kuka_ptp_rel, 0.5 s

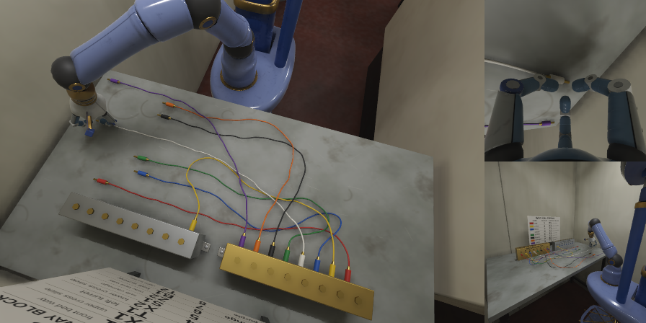R joints -1 35 -50 90 14 51 42, 472 -363 37, 2 -37 -93, 0 -93 37, 24, tips 0 -20 132, 17 10 132, -17 10 133. Torso joints 398. Base. Camera 701 199 676, -34 -9 -94, -30 96 2

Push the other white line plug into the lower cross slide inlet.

PTP_REL {A1 0.29, A2 0.23, A3 0.08, A4 0.24, A5 0.38, A6 -0.49, A7 0.34}
GRIP(20.7)
SET_thumb({thumb_x 0.0, thumb_y 9.6, thumb_z 6.4})
